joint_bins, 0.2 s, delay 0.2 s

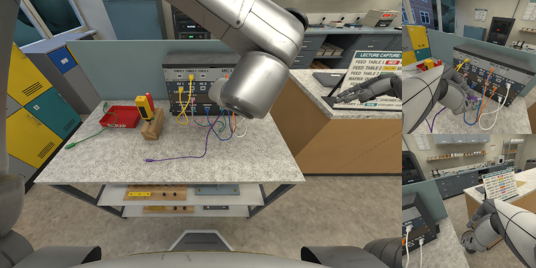R joints 92 122 -89 118 -95 39 -98, 519 -469 1161, 45 46 -76, 71 -70 0, 14, tips 15 29 134, 16 72 136, 7 47 80, -11 43 71. L joints 131 28 -94 114 -106 83 -4, 502 -108 1161, 47 -47 -75, -71 -71 0, 1, tips 16 -36 134, 19 -59 136, 7 -49 67, -11 -46 60. Torso joints 714. Base. Head 0 48. Camera 133 -5 1411, 67 0 -74, 0 -100 0

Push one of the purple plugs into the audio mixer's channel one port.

128 128 128 128 128 128 128 36 128 128 128 128 128 128 128 128 128 128 128 128 128 128 128 128 128 128 128 0 128 127 129 128 128 128 128 128 128 128 128 128 128 128 109 128 128 128
